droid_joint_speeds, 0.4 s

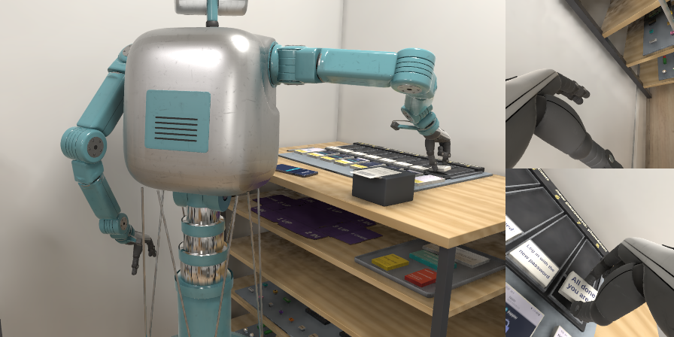R joints 98 103 -114 105 37 -46 65, 382 -636 883, 1 -16 -99, 80 -60 11, 17, tips 15 25 124, 15 69 125, 6 45 63. L joints -41 10 -4 77 17 17 -7, 100 270 532, 14 0 -99, -99 0 -14, 96, tips 15 12 123, 21 -106 124, 4 -106 125. Torso joints 289. Base. Camera -1183 -568 1200, 92 32 -22, 33 -94 1

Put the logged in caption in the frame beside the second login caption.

[-0.02, -0.03, -0.07, -0.01, -0.12, 0.04, 0.13, 0.98, 0.000, 0.000, 0.000, 0.000, 0.000, 0.000, 0.000, 0.000, 0.000, 0.00, 0.00, 0.00, 0.00, 0.00, 0.00, 0.00, 0.00, 0.000, 0.000, 0.000, 0.000, 0.000, 0.000, 0.000, 0.000, 0.000, 0.000, 0.000, 0.000, 0.000]
